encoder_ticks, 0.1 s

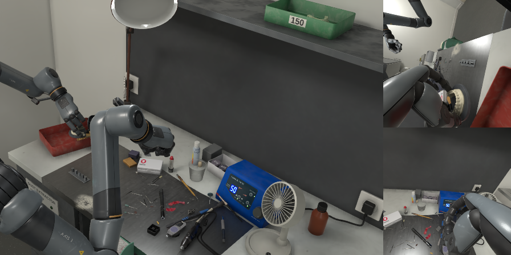R joints 21 35 2 137 31 -109 65, 522 -257 306, 20 35 -92, 88 -48 1, 0, tips 17 39 107, 24 50 108, 6 44 69, -13 41 62. L joints 87 64 -126 70 8 58 19, 634 230 113, 44 -30 -84, 46 89 -8, 33, tips 18 -9 124, 26 -73 125, 6 -45 63, -14 -43 56. Torso joints 673. Camera -270 -986 1044, 68 52 -52, 64 -77 7
2290,2450,2070,3605,2400,811,2791,0,17,39,107,24,50,108,6,44,69,-13,41,62,3034,2777,619,2847,2137,2704,2261,33,18,-9,124,26,-73,125,6,-45,63,-14,-43,56,673

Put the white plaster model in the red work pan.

2290,2451,2071,3605,2400,810,2790,0,18,41,107,24,49,107,6,44,69,-13,41,62,2987,2773,626,2731,2114,2839,2210,18,24,-44,117,23,-37,110,6,-45,63,-13,-43,56,673
